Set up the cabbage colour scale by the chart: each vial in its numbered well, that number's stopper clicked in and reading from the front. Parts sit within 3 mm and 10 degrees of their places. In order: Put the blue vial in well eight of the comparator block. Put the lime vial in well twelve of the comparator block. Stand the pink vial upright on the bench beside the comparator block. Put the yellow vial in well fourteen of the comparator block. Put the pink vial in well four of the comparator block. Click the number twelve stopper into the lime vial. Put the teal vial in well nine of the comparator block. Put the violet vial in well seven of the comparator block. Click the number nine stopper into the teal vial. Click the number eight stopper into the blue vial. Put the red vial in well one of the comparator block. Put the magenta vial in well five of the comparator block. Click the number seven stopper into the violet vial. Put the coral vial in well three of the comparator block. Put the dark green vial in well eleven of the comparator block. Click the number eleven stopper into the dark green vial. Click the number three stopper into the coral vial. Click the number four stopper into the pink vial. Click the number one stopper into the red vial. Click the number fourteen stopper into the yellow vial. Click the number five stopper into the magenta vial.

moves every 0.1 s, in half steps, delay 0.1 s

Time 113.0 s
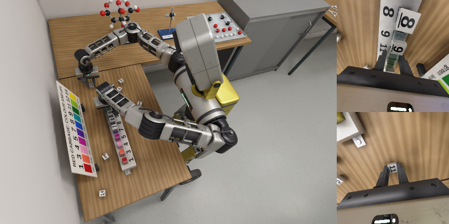C558 R416736435500600500404500471023e473671478 L448727391492598519408500461034e504656333

L500480500
L500456500
R500502500 L500438498
R500494500 L500448488
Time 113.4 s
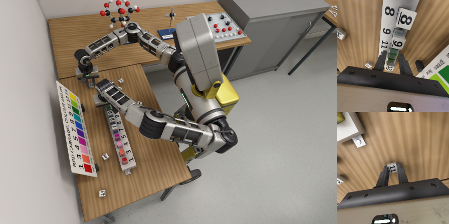C558 R416736435500600500404500471023e473671478 L448717391492598519408500461034e505652333

R502482498 L501476471500496500510
R508448486 L504492446500492500500
R519418474500498500500 L507498421500488500500
R537402450500496500500 L510500400500486500500
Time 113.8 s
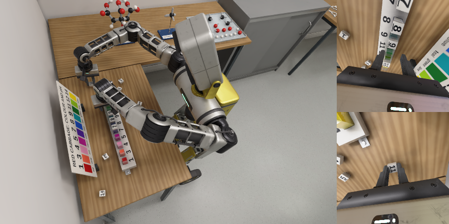C558 R418727432500600500404500471023e473668479 L449715381491598519410500456044e507647323

R554408429500496500500 L509502388500486500500
R563436413500494500500e490468478 L509500384500484500500e533480418
R570468405500492498500e484474468 L509500384500484500500e535484424
R572490405500494498500e480482461 L511508386500484498500e537492426
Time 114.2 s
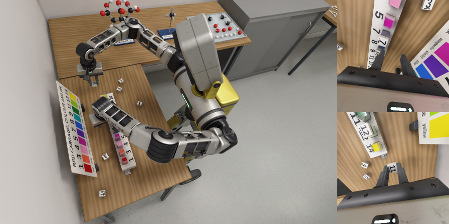C558 R433712412499600500406500466023e471662474 L451715353488598517416500445044e514643305

R571498403500494498500e477486455 L509518386500484498500e536502430
R568502408500494498500 L509542395500486500500e527516440
R560506419500494500500 L507564409500488500500
R544518443 L506562436500490498500
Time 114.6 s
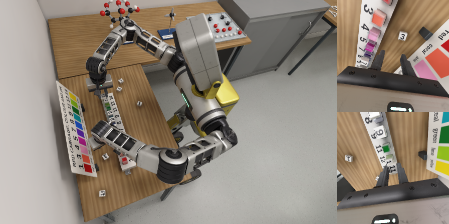C558 R445713396500600501407500462023e467659464 L453724334487598517422500438044e520646292

R528524464 L505544460
R511518484498498498500 L501522482498498500500
hold
hold
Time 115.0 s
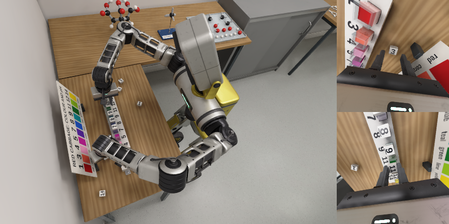C558 R449716391500600500408500461023e465660461 L453730329487598516424500436044e520649289

L500500502
R500500500
hold
R500504500 L498510500
R500510500 L498528500
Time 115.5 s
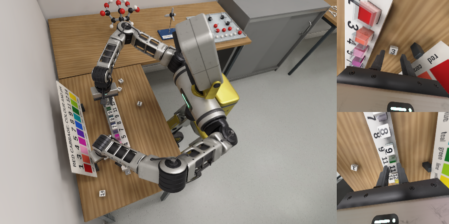C558 R449716391500600500408500461023e465660461 L454730329487598516423500436044e520650290

R500518500 L498536502500502500500
R500524500 L498528502
R500528500 L500514500500500500469
R500534500 L500508500
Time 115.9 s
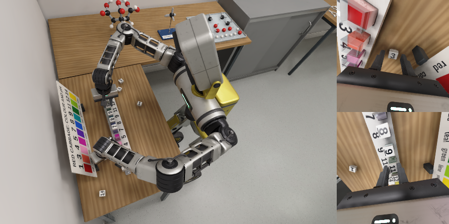C558 R449721391500600500408500461023e465662461 L453736329487598516423500436029e519653290

R500534502
R500536502
R500528502502500498500
R500512502
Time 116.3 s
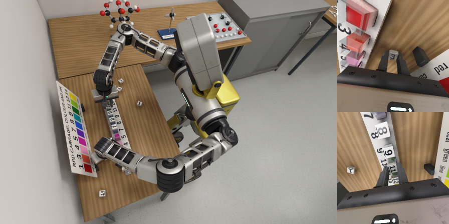C558 R449721391499600499408499461023e465663461 L453736329486598516423500436023e518653290

R500504502 L498500500
R500502500 L498492498
R500500500500500500513 L502468500500506500500
L506430501500518500500
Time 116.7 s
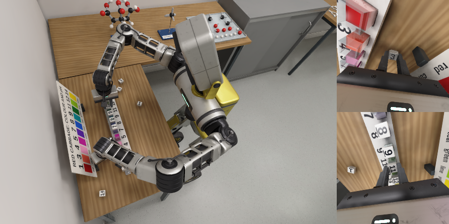C558 R449721391500600500408500461023e465663461 L453735329487598516423500436023e519652289

R500494500 L513412504500536500500
R500486500 L522412506500558500500e520476488
R500474502 L530436507500578500500e514488489
R501460504500502500500 L536468507500590500500e506506489
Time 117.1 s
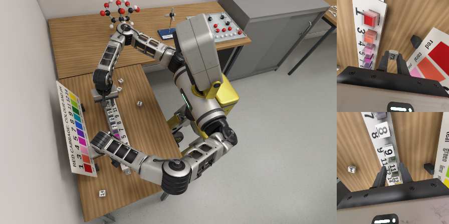C558 R449719391500600500408500461036e465661461 L457717330492598519407499464023e523647287

R503462518500510500508 L538492507500596498500e499518492
R507480535500522500500 L538500505500598498500e493518497
R512496563500536500500 L536500505500598500500e492516500
R514500587500548500500 L536500505500598500500e492514501
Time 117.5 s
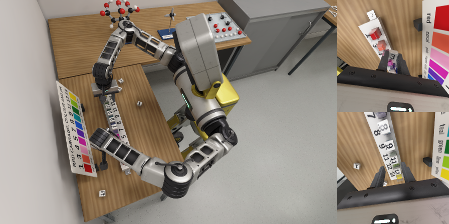C558 R450713396500600500404500472044e468660469 L465715331507598519406500533023e523650286

R517508601500556500500 L535502504500594500500e493510503
R520520606500560498500 L531502504500588500500e493506505
R519542602502558498500 L525502503500572500500
R517570592502552500500 L516504501500548500500
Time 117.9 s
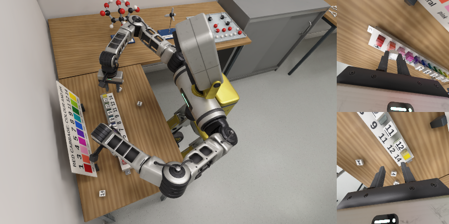C558 R453716418500600499401500513044e481666487 L472715332517598511446500584023e521652286

R514574573502542500500 L510506500500526498500
R509558549500528500500
R505534528500514500500 L500500500500502500500
R502514510500506500500
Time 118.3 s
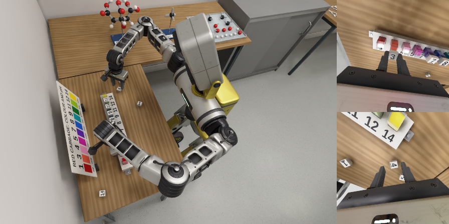C558 R456729431500600500408500539044e490672496 L473716332520598508461500592023e521653287

hold
hold
hold
R498520500 L498506500
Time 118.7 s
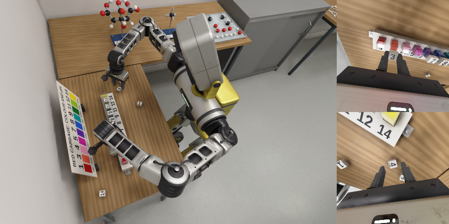C558 R456730432500600500409500540044e490672496 L473716332519598508461500592023e521653287

R498536500500498500500 L498514500
R500534500 L498522502
R500520500500500500469 L500526502
R500510500 L502532502
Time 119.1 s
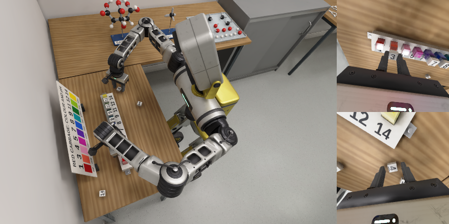C558 R456736432500600500408500540029e490673495 L473720333519598508461500592023e520655287

L502534500
R500504500 L504534501
hold
L502520500
L500508500
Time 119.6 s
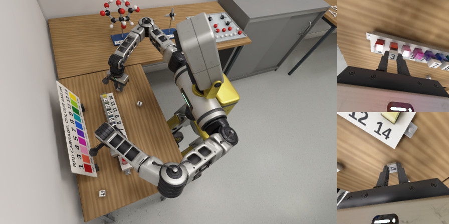C558 R456736432500600500408500540023e489673495 L473720333519598508461500592023e520655287

R498498500 L500504500
R500484498 L500502500500500500510
R501450486500496500500
R505416471500492500500e483470483 L500498500
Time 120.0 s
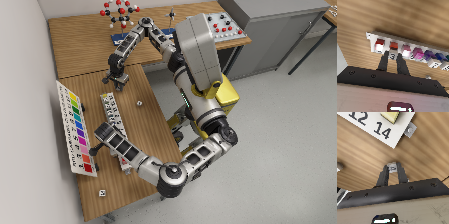C558 R456732431500600500408500539023e489672495 L473721333519598508461500592033e520655286

R508402444500484500500 L500490500e502488502
R511406419502478500500 L500480498
R515436397502474500500 L499468496500498500500
R517468385500472500500 L498458490502492498511
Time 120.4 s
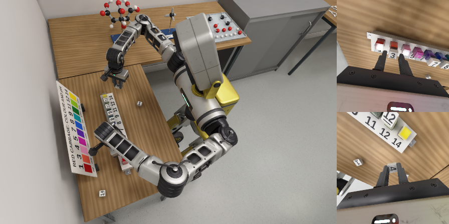C558 R458713415500600501403499525023e478662484 L473717332519598508461500592033e521653287

R518490381498470500500 L490468469503474495500
R516498381498470500500 L481488444505452493500
R516502381500470498500 L474500417508430488500
R516502381500468498500 L467502402512414488500e526518467
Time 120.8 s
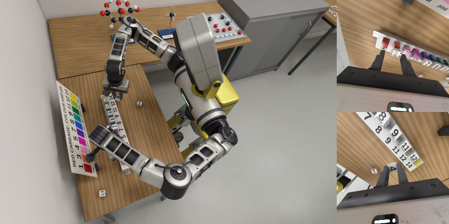C558 R462712390500600501400500503023e466657461 L470712322520596518433500574044e524654282

R518502381498468500500e472486385 L461512393516408489500e526524467
R518500381498470500500e482488385 L459526392517406493500
R517500383498470500500e490494384 L460554398517412495500
R517500385498470500500 L462574407516420497500
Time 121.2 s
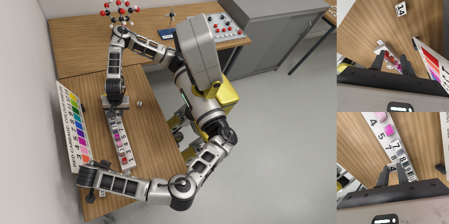C558 R466712364500600501402501480023e461655436 L461718299506592540401500516044e530660275

R514502393498472502500 L472568430510442500500
R513506406498476502500 L484546456506464501500
R510516433498482500500 L490522481502482502500
R504524458500488500500
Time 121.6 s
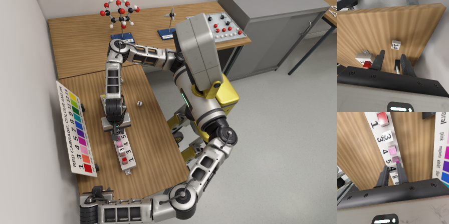C558 R469714345500600500407500463023e463656417 L457729288493589545401500485044e531668273

R501518482
hold
hold
hold
